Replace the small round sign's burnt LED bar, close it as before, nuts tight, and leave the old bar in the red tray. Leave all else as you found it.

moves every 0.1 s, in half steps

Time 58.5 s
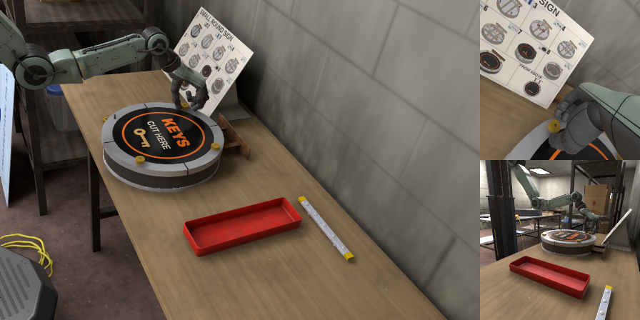C535 R481699598500600500595501533033t519530649i531582650m508583650r487548580e380654544

R551500490
R548500506t501501499
R533498529t502502499
R514498544t502502499
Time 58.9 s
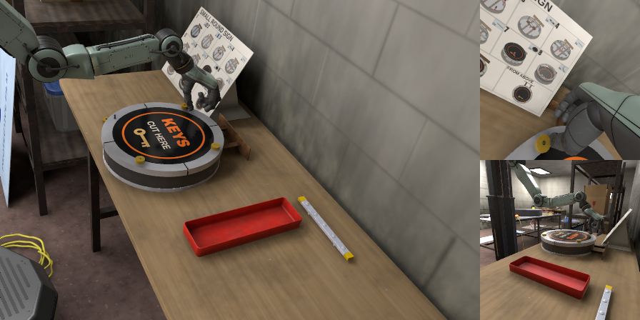C535 R491699599500600500594500533033t519530649i531582650m508583650r487548580e388649546

R494500557
R475500557
R465500521t500499500
R458500479
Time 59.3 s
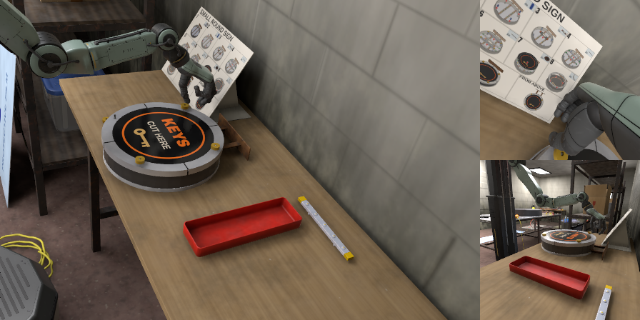C535 R486699608500600500594500533032t520531648i531582650m508583650r487548580e387648550

R465500456
R481498452
R504502453t495498501
R525502457t492500501
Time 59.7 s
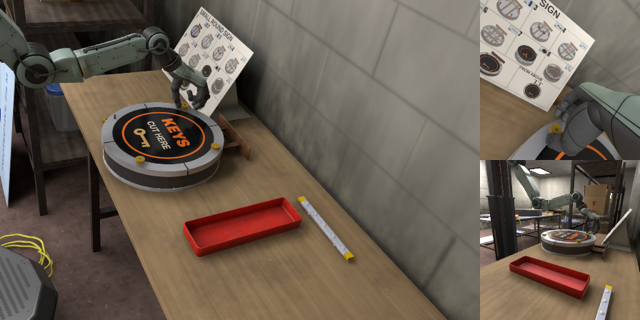C535 R483699599501600500595499533038t523525649i531582650m508583650r487548580e381654544

R542500477t492503500
R549500502t495506499
R536500527t499504499
R516498544t502502499
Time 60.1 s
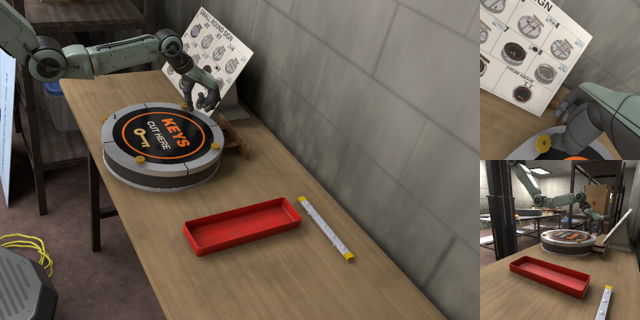C535 R492699601500600500595500533032t516531649i531582650m508583650r487548580e388649546

R494498557t503500500
R477498556
R465500519
R461500478
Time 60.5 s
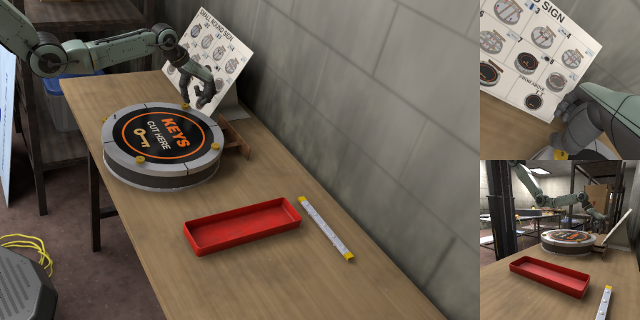C535 R486699608500600500595500533033t519530649i531582650m508583650r487548580e387648550

R466502454
R479500450
R502502452t495498500
R525502457t493499500
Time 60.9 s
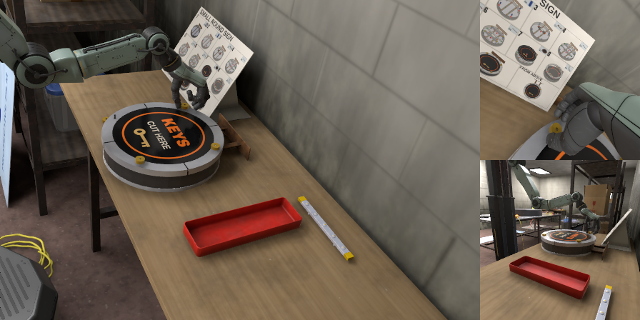C535 R483699599501600500595499533038t522526649i531582650m508583650r487548580e381654544

R544500478t493503499
R550498500t496506499
R536500527t499505499
R516500544t501502500
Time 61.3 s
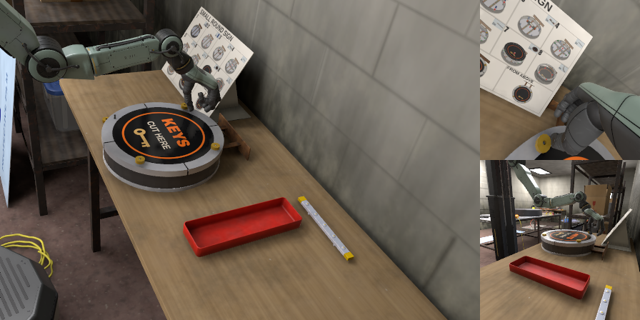C535 R492699601500600500594500533032t516531648i531582650m508583650r487548580e388649546

R494498557t502500500
R477498556t503499500
R465500519
R461500478t501499500
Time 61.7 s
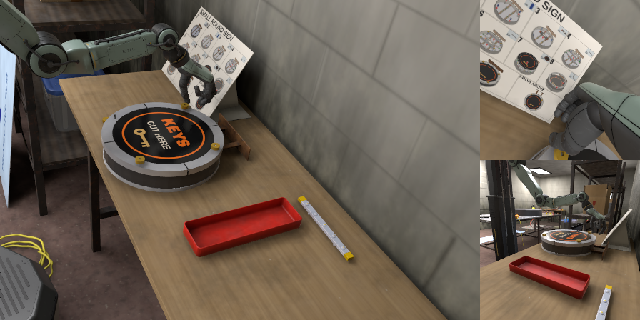C535 R486699608500600500595500533033t519531648i531582650m508583650r487548580e387648550

R466500454
R479500450
R502502452t495497501
R525502457t492499500
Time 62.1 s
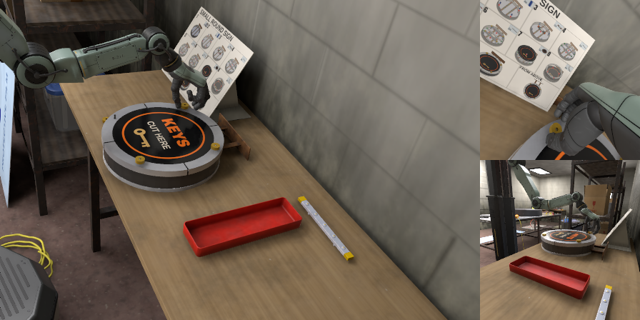C535 R483699599501600500595499533038t523525650i531582650m508583650r487548580e381654544

R542500477t492503499
R550498500t495506499
R536500527t499505499
R516500544t502502500
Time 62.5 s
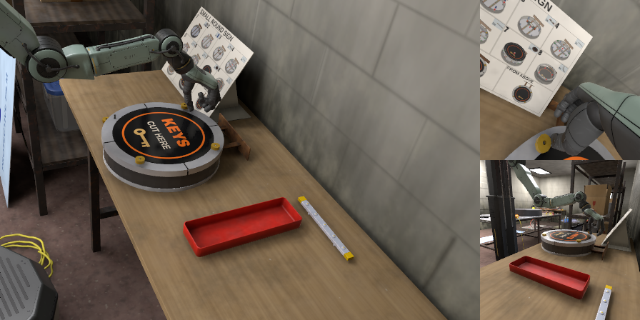C535 R492699601500600500595500533032t516531648i531582650m508583650r487548580e388649546

R494498557t503500500
R477498556t504498501
R465500521
R459500477
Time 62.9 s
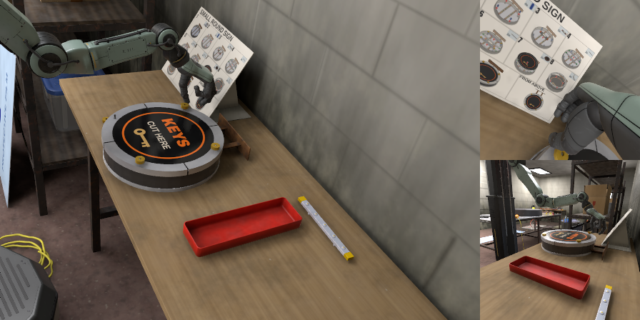C535 R486699608500600500595500533034t520530649i531582650m508583650r487548580e387648550

R457500449
R461496442t499500500
R478498462t495500499
R494500486
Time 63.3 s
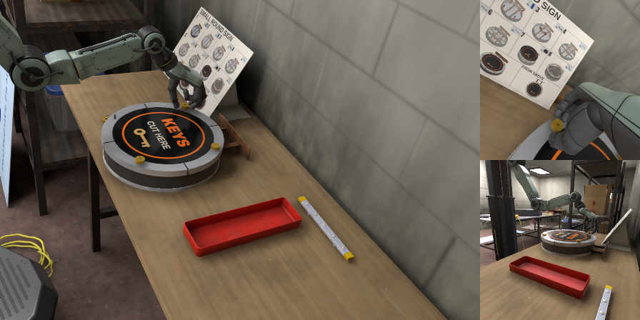C535 R479698599501600500595499533033t520530649i531582650m508583650r487548580e378655543

Rt499500500
hold
Rt501500500
R500498500
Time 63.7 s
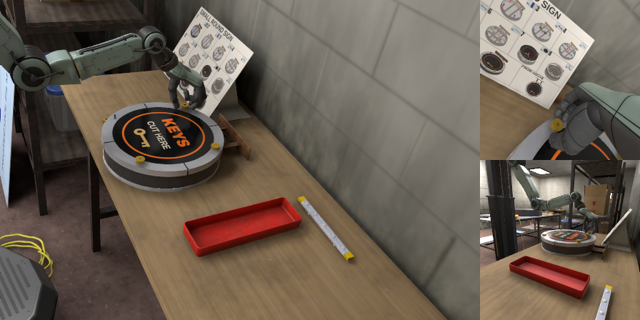C535 R480699599500600500594500533033t519530649i531582650m508583650r487548580e378655543

R512500495
R533502487
R548504487499500502500
R551502498
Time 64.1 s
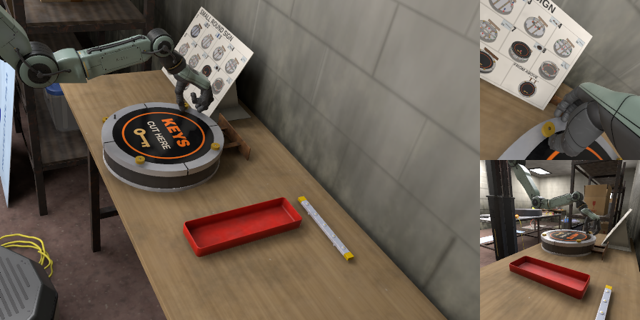C535 R485699597500600500594501533036t519527649i531582650m508583650r487548580e383653544

R543498517
R526498537t501504500
R505500554t501502500
R484500562t502501500
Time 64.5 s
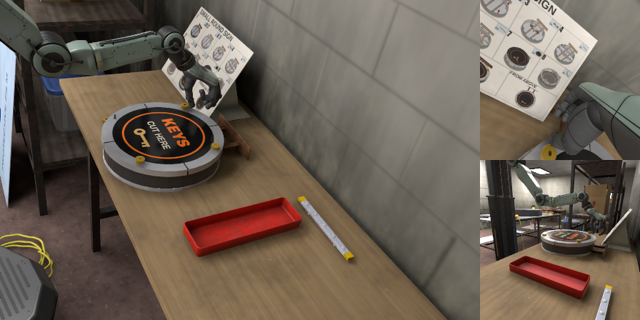C535 R491699606499600500594501533032t519531648i531582650m508583650r487548580e390646549

R470500539t501500500
R459500496t500499500
R460500465
R471500452
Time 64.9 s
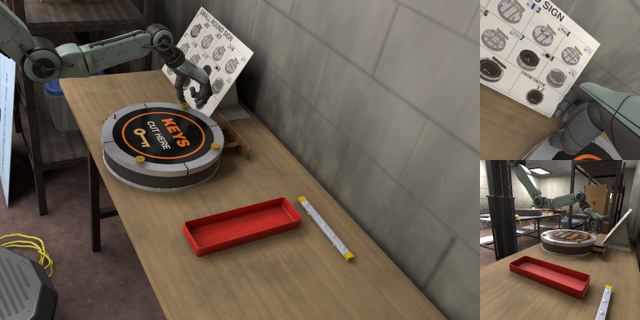C535 R483699605500600500594500533032t523532648i531582650m508583650r487548580e383651548

R492500452
R514502454t493498500
R535502467t492502500
R550500488
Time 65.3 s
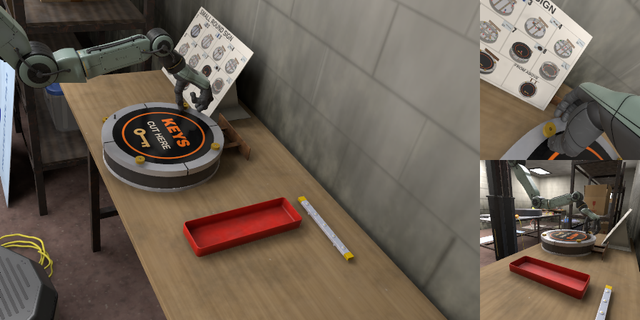C535 R487699597500600500595500533037t517526649i531582650m508583650r487548580e383653544

R546500514t497507499
R526500537t501503499
R503498553t502501500
R486496561t503499500
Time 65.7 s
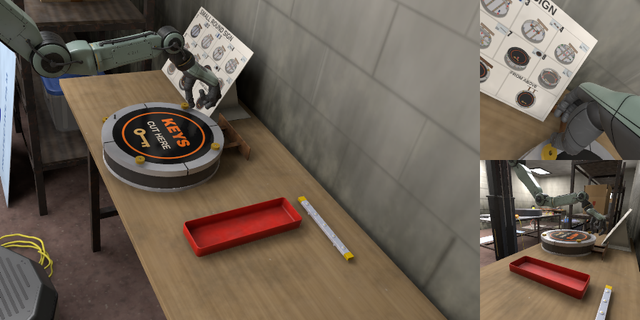C535 R491699606499600500594501533032t518531648i531582650m508583650r487548580e389646549

R470500537
R461500497
R460500465
R472500454
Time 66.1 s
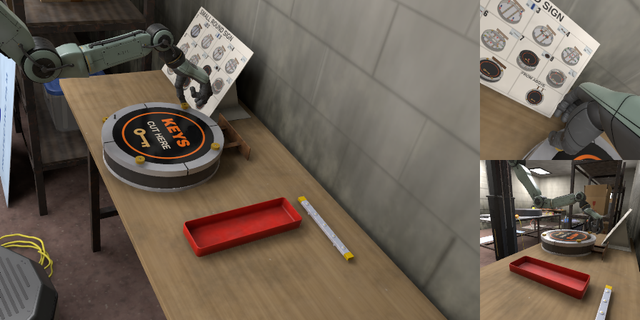C535 R483699605500600500594500533031t523532648i531582650m508583650r487548580e383651548

R492502452
R514502452t494498500
R536502465t492501500
R549500490t493505499
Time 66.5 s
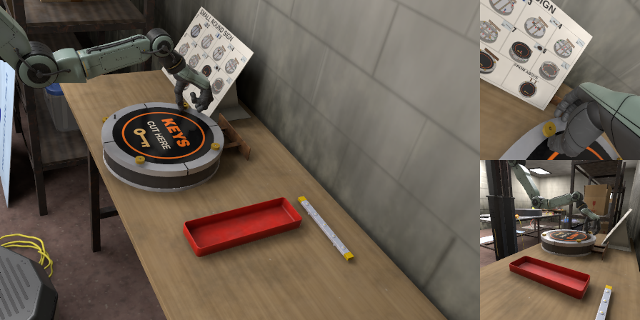C535 R485699597500600500595500533038t519525649i531582650m508583650r487548580e383653544

R545498516t497507499
R526498537t501503500
R505498552t503501500
R486498561t503499500
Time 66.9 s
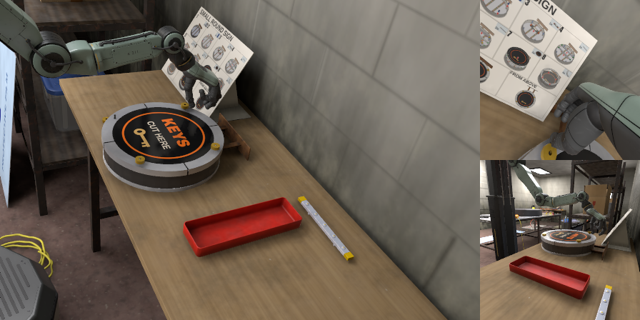C535 R491699606499600500594501533032t518531648i531582650m508583650r487548580e390646549

R470500539t502499500
R461500497
R460500465
R473500452
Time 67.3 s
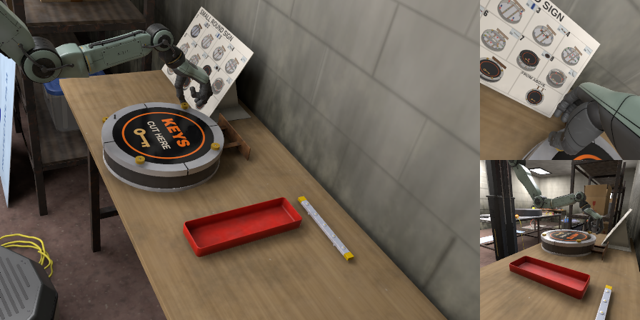C535 R483699605500600500594500533032t523531648i531582650m508583650r487548580e383651548

R492500452
R516502455t495500500
R536502471t495503500
R548500493t498505499
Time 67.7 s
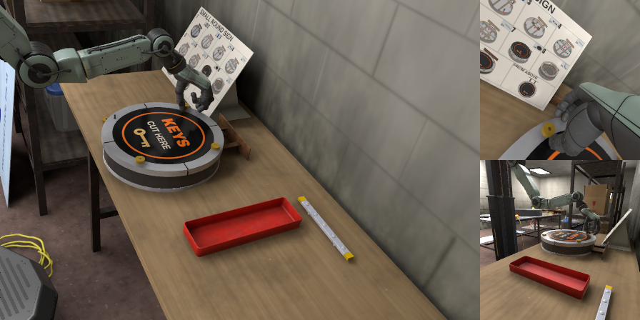C535 R487699597500600500594500533035t517528649i531582650m508583650r487548580e383652544

R541500516
R525498537t501502500
R505498552t502500500
R486498561
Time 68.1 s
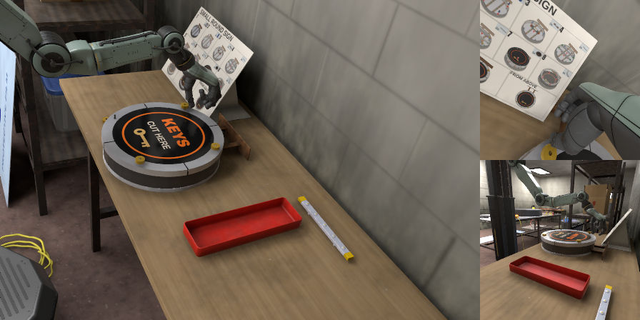C535 R491699606499600500594501533032t519531648i531582650m508583650r487548580e390646549

R470500537
R461500497
R457500462
R458496444
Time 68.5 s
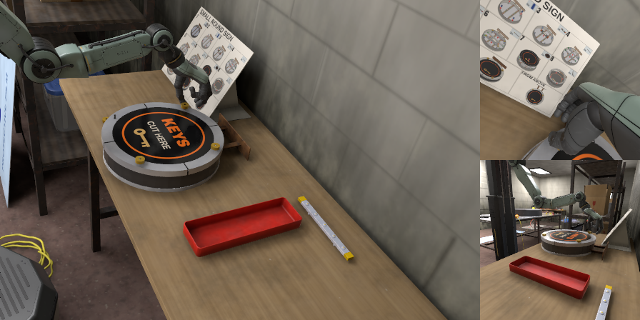C535 R483699604500600500594500533032t523531648i531582650m508583650r487548580e383651548

R469496451
R487500475t496500500
Rt499500500
R502502501
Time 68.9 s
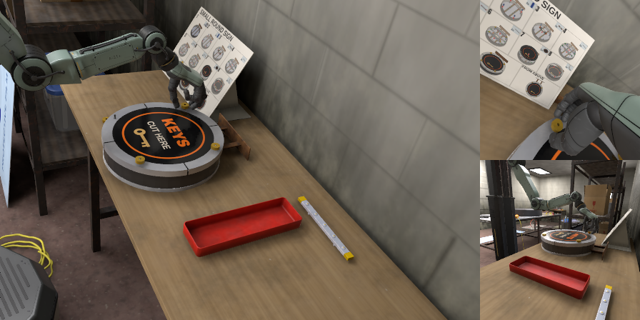C535 R480699599500600500594500533033t519530648i531582650m508583650r487548580e379655543

hold
Rt500503500i500496500m500497500
Rt500504500i500495500m500495500
Rt500504500i500494500
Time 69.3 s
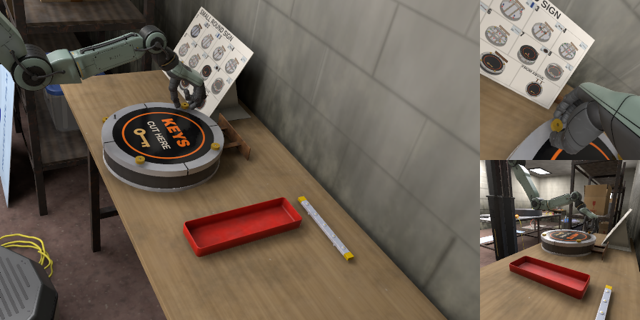C535 R480698599500600500594500533026t519533648i531578650m508579650r487548580e379655544

Rt500504500i500494500m500495500
Rt500503500i500494500m500495500
Rt500499500i500499500m500495500
Rm500495500
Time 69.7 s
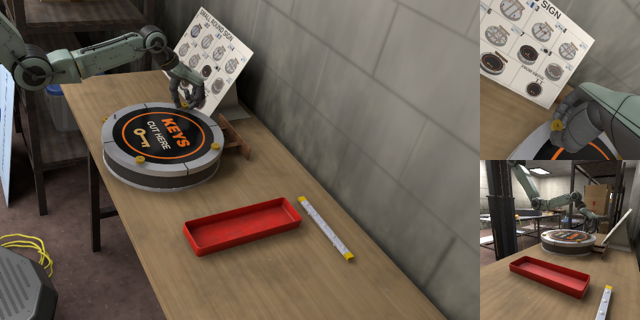C535 R480698599500600500594500533021t519534649i531575651m508574650r487548580e379655544

Rt500501500i500497499m501500500
Rt501506499i499494499m500499499r500500499
Rt501510498i499493498m500497498r500500496
R500500500500490500500t501508498
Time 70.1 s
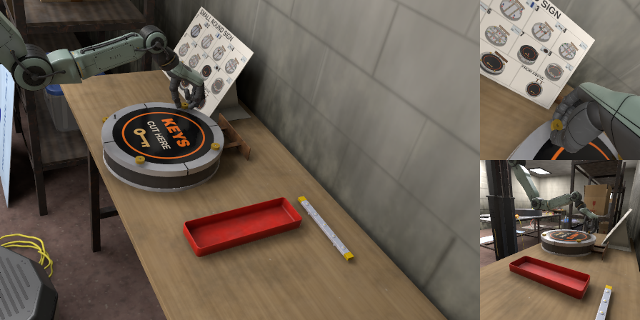C535 R480698599500600500594500533019t519535648i531573650m508573650r487548578e379655544

R500500500500470500500t501508498r500500496
R501500498500454500500r500500497
R502500499500444500500t502509498i499493498m500496499r500500497
R502500499502438501500t502510498r500501497
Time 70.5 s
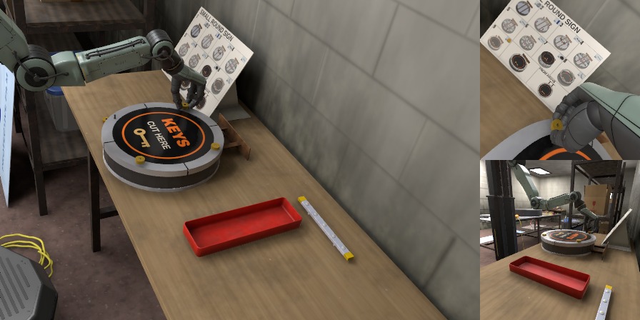C535 R480699599500600499576501565018t519536648i531573650m508572649r487548573e382654541

R501500498502436501500t502511497i499492498m499496498r500501497
R501500498502436501500t501512497m499496498r500501497
R502500499500436500500r500501497
R502500499500436500500
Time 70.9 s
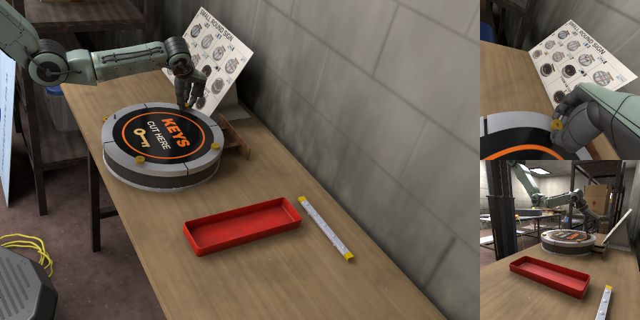C535 R480699599501600499536500593017t519536648i532573650m508572649r487550569e392648540

R501498498501436502500r500501498
R501498498501440502500
R502500499500462500500i498491497r500502499
R501498498500486500500
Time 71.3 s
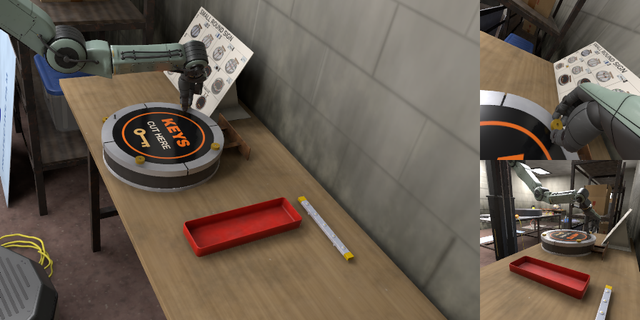C535 R480699599500600500502500600017t519536648i532573650m508572649r487552567e403637541

hold
hold
R502486499
R502470494
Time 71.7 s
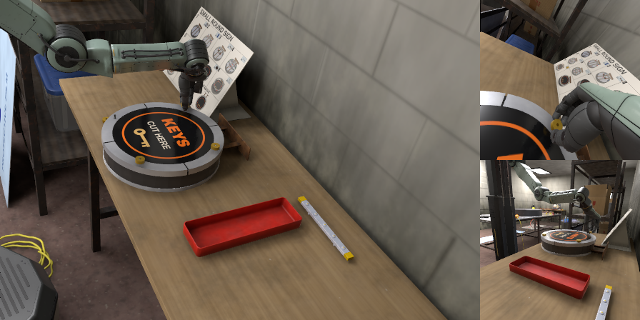C535 R480696599500600500502500600017t519536648i531573650m508572649r487552567e404637541

R501460475498504499500t502509498i498492498m500497499
R497460453498508501500t502511497i498492497
R495474427499514502500t502509497
R495492405500516500500t502511497
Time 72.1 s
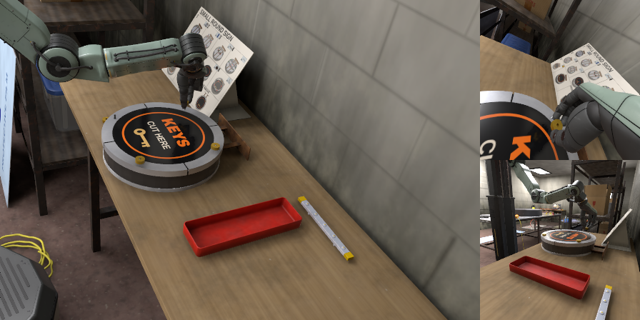C535 R480690589500600499508501600018t519536648i531573650m508572649r487552567e400641536

R494500394500518500500i499491498
R492500393499518502500
R492502393499518502500
R494502396499518502500m500497499
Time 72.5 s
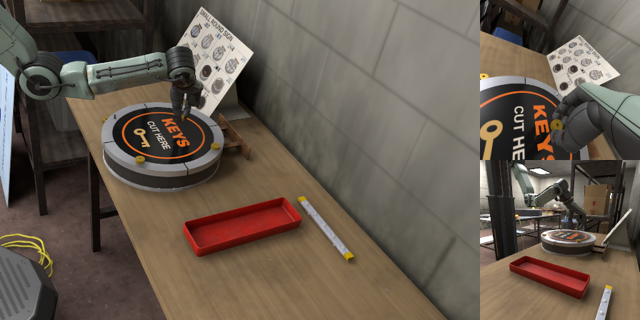C535 R479690566500600500521500598017t519536648i532573651m508572649r487552567e393649525

R494500396499518502500
R494500394500518500500
R492502393498518499500
R494500394498518501500
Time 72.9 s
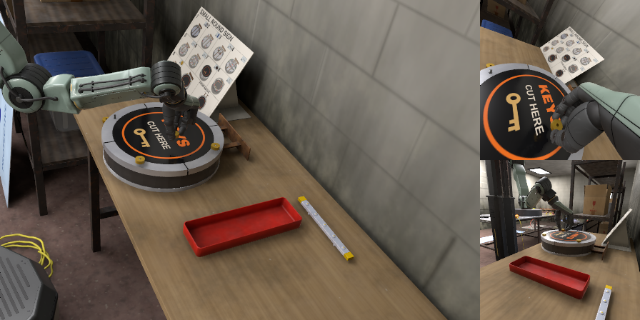C535 R477690540500600500536500593017t519536648i532573651m508572649r487552567e388654515

R494500396499518502500
R494500396499518502500
R494506396498518501500
R494512396498516499500
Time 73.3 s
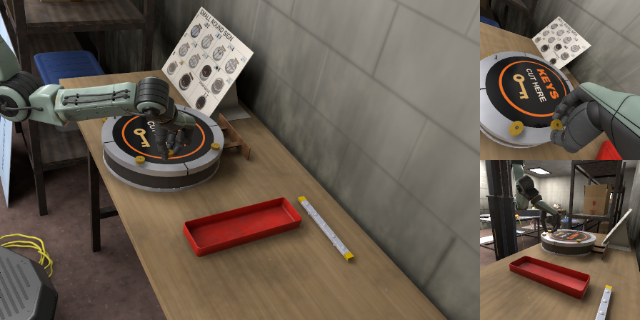C535 R476691516500600500549500587017t519536648i532573651m508572649r487552567e385655506

R494528400498516499500t501510498i498492497m500498499
R495544411498516499500t501508498
R496570438500510500500i498493497
R498590466500506500500t502511498i498493498
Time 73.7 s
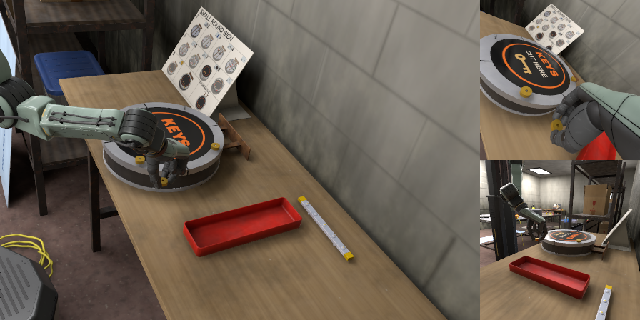C535 R475703500500600501557499582018t518535648i531573650m508572649r487552567e382656500

R500592487t502512497i498492497
R500582500t502513497
R499558504t502512497i499491497
R499534502498500499500
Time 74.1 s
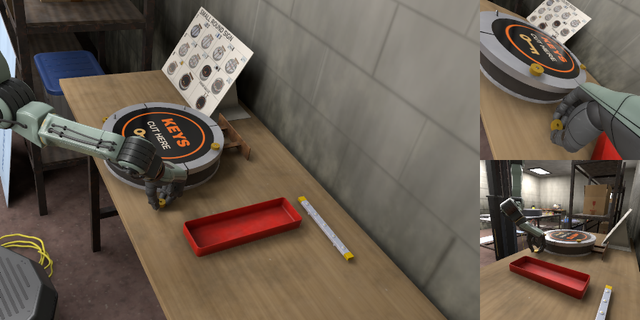C535 R475719499499600500558500582018t519536648i531573650m508572649r487552567e381656499

R500514500
hold
R499500502
hold
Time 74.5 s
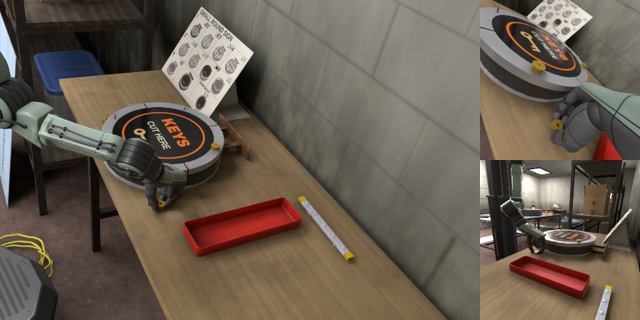C535 R474720499500600500558500582017t519536648i531573650m508572649r487552567e381656499

hold
hold
hold
R502502501
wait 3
Rt501506499i499495499m500499500
Rt500499500i500499500m500499500
Ri500501500m500501500
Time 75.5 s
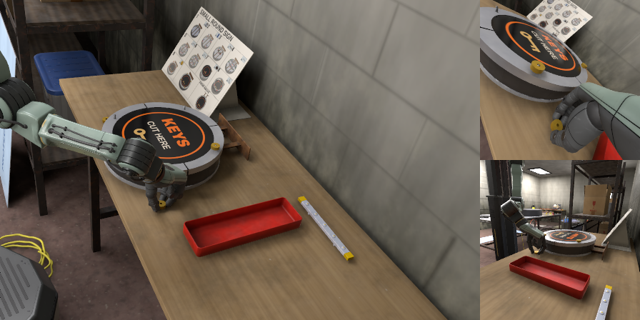C535 R475720499500600500558500582019t518534649i531573650m508572649r487552567e381656499

hold
Rt501500500i500502500m500502500
Rt500499500i500502500m500502500
Rt500495500i500506500m500505500r500500501
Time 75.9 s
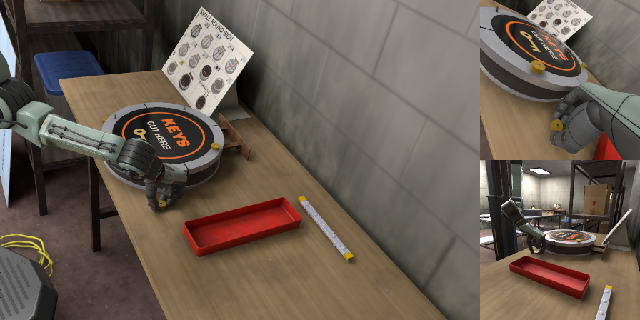C535 R475720499500600500558500582022t518533648i531575650m508575649r487552567e381656499

Rt501493500i500510500m500507500r500498505
Rt501493500i499510500r500499506
Rt501495500i499507500m500504501r500499506
Rt501497500r500499506
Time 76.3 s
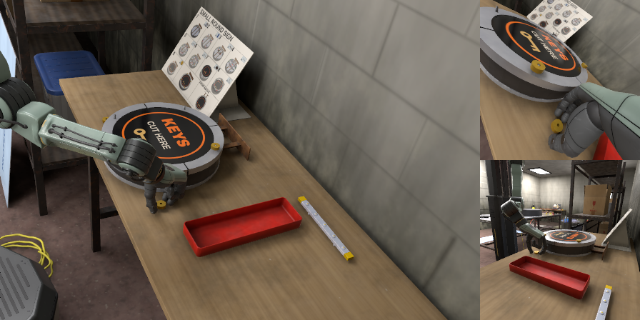C535 R475720499499600500558500582038t519526648i530585650m508582650r487550574e381656499

R500500500t501502500r500498506
R500492500t500504500m500499500
R500478500t500509499i500497500m500497499r500499500
R503454505500504500500t500512498i500494499m500495498r500500496
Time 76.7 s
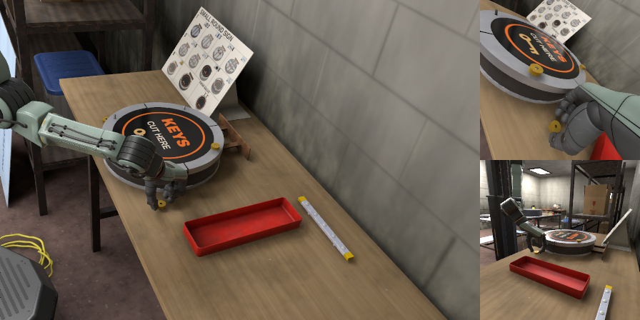C535 R475716499500600500558500581030t520532648i530584650m508580649r487548578e381656500

R505428510500510500500t501511498i500493499m500495498
R515420521500526500500t500495501i501500500m500504501r500500502
R525430537500546500500i501502501
R531448549500556500500
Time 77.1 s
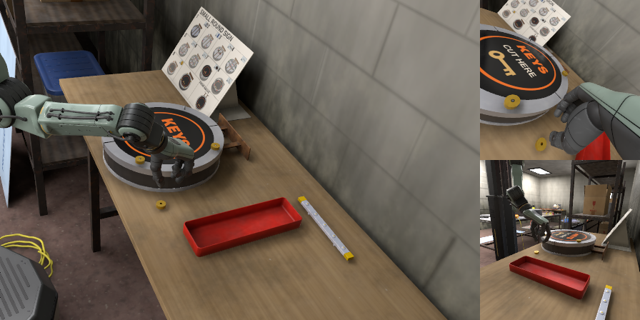C535 R478702503500600500573500568030t520532648i531582650m508581649r487548579e378658503

R533470552500560500500r500500501
R533482550500560500500
R533490550500558500500
R533492550501558498500
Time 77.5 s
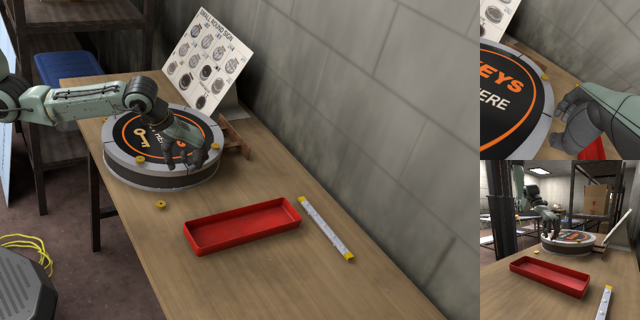C535 R485697514499600500596501530034t520530648i531583650m508582650r487548579e376660511

R531492549499558498500
R531492549498558499500
R534492548500558500500
R534492548500558500500
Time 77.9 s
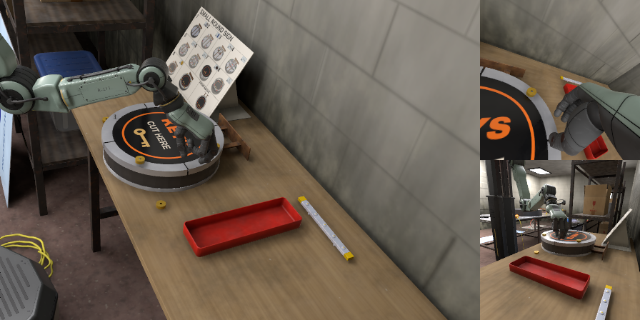C535 R493695526499600501598501480034t520530648i531583650m508583650r487548579e379659520

R531492549498558499500
R533492552498560499500
R533492550498560499500
R533492550500558500500
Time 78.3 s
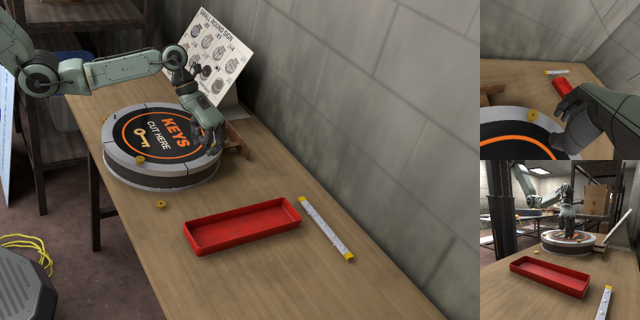C535 R500693537500600500579500439034t520530648i531583650m508583650r487548579e390651530

R530492545500552500500
R526492539500546500500
R521494534500542500500
R519500529500536500500
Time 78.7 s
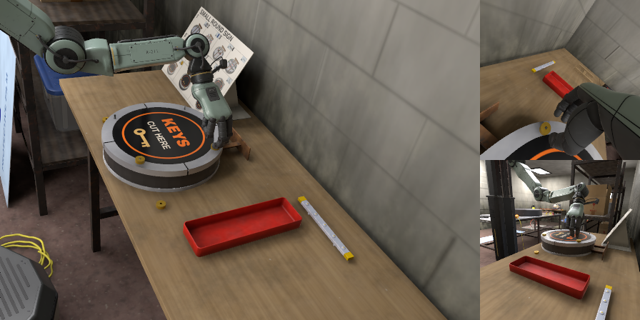C535 R505692545500600500556500417034t520530648i531583650m508583650r487548579e403637540

R514512523500526500500
R509514513500516500500
R503508505
hold
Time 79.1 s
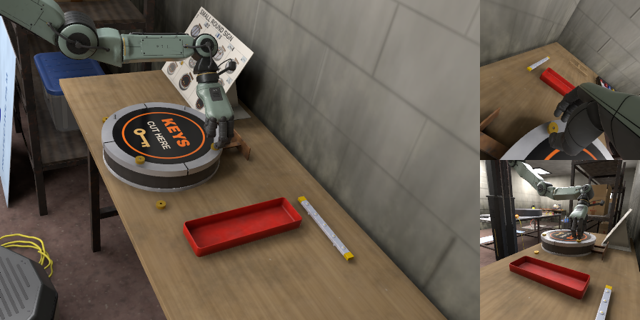C535 R508694548500600500545500410034t520530648i531582650m508583650r487548579e409628545

hold
hold
R500510500
R499520498498500499500
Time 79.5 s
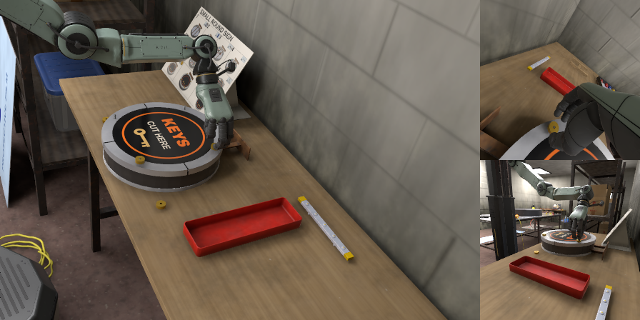C535 R508696548500600500545500411034t520530648i531582650m508583650r487548579e409628545

R499524498
R498522499
R499512502
hold
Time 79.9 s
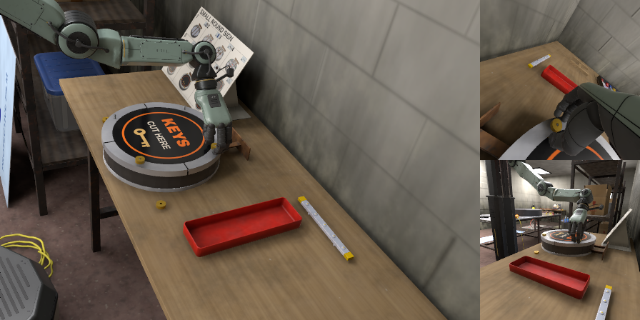C535 R507699548500600499545499411034t520530648i531582650m508583650r487548579e410628545

hold
R500500500
Rt500502500i500498500m500498500
Rt500505500i500495500m500495500
Ri500495500
Rt500504500i500495500m500495500
